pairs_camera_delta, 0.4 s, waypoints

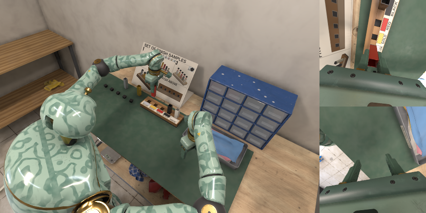R 134 199 821, -5 69 72, 85 -35 40, 66. L -34 -101 1109, -5 70 71, -59 56 -58, 20. Base. Camera 884, 5 -69 -72

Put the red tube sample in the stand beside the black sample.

R: position x=+0 y=+0 z=+0 | L: position x=+47 y=+52 z=-3 rotation rx=+0.0 ry=+0.2 rz=-0.2 grip=-6 | base forward=+0 left=+0 turn_left=+0.0
